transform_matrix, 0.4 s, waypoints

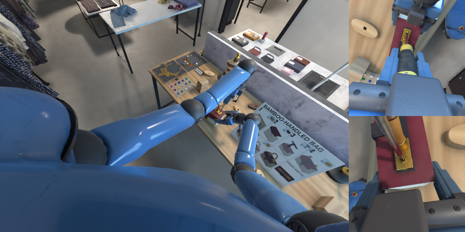R 613 -146 942, 32 62 -72, 88 -47 0, 83. L 621 -134 1124, 0 0 -100, -94 35 0, 31. Base. Head 18 60. Camera 93 20 1719, 48 15 -87, 31 -95 0
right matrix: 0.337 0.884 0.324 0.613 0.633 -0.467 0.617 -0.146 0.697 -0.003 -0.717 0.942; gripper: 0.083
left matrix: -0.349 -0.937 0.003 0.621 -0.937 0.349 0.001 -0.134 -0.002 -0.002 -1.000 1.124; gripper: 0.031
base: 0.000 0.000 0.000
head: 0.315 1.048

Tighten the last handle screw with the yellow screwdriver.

right matrix: 0.338 0.884 0.322 0.614 0.634 -0.467 0.616 -0.145 0.695 -0.004 -0.719 0.942; gripper: 0.078
left matrix: -0.936 -0.351 -0.004 0.621 -0.351 0.936 -0.002 -0.133 0.004 0.000 -1.000 1.122; gripper: 0.000
head: 0.313 1.047
